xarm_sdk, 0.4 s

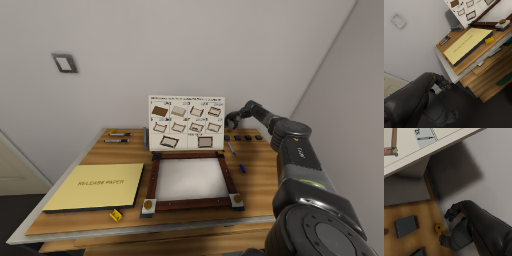R 511 -739 60, 5 -20 -98, 100 5 4, 40, tips 15 20 124, 23 75 125, 6 74 125, -10 40 66, -21 39 60. L 421 349 136, 0 0 -100, -79 61 0, 51, tips 15 -13 124, 24 -80 126, 6 -80 126, -10 -40 66, -21 -39 60. Base. Head -38 30. Camera 115 -57 534, 63 -53 -57, -61 -79 6
right.set_servo_cartesian([511.1, -739.2, 60.3, 177.8, 11.9, 92.3])
right.set_gripper_position(352)
right.move_thumb(14.7, 19.8, 124.3)
right.move_index(23.4, 74.7, 125.1)
right.move_middle(6.5, 74.3, 125.3)
right.move_ring(-9.8, 40.2, 65.8)
right.move_little(-21.1, 38.7, 59.7)
left.set_servo_cartesian([421.3, 348.5, 135.6, 180.0, 0.0, -127.5])
left.set_gripper_position(455)
left.move_thumb(14.9, -13.3, 124.0)
left.move_index(23.7, -79.5, 125.5)
left.move_middle(6.2, -79.6, 125.6)
left.move_ring(-10.2, -40.4, 65.6)
left.move_little(-21.2, -39.2, 59.7)
base.move(0.0, 0.0, 0.0)
head.move(-38.1, 30.0)

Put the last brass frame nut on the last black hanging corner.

right.set_servo_cartesian([510.0, -739.1, 56.3, 178.0, 12.0, 92.1])
right.set_gripper_position(348)
right.move_thumb(14.8, 19.6, 124.3)
right.move_middle(6.5, 74.0, 125.2)
right.move_ring(-9.9, 40.2, 65.6)
right.move_little(-20.8, 38.6, 59.7)
left.set_servo_cartesian([421.3, 348.5, 135.7, 180.1, 0.1, -127.5])
left.move_thumb(14.8, -13.3, 124.0)
left.move_index(23.7, -78.9, 125.6)
left.move_middle(6.1, -78.9, 125.6)
left.move_ring(-10.3, -40.5, 65.3)
left.move_little(-20.8, -39.3, 59.8)
base.move(0.1, 0.0, 0.0)
head.move(-37.9, 30.0)
